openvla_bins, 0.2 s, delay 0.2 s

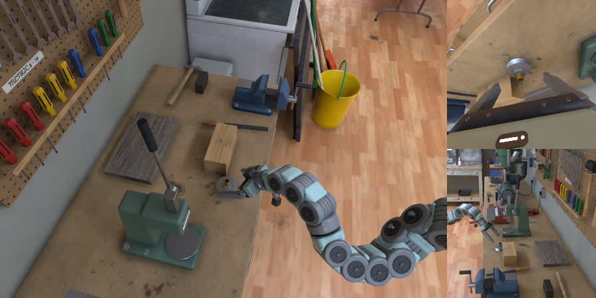R 43 123 1130, -54 13 83, -60 63 -49, 110. Base. Camera 1057, 1 -61 -79

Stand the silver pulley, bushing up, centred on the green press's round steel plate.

121 132 143 128 129 129 255 128 128 128
